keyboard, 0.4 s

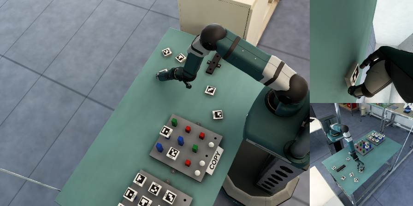R -142 1297 857, -16 66 73, -98 0 -21, 35, tips 15 13 124, 15 81 126, 7 43 74. Base. Camera 1322, -13 88 45, 99 15 0

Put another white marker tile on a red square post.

> f9 x8 thumb 0 2 0 index 0 -7 0
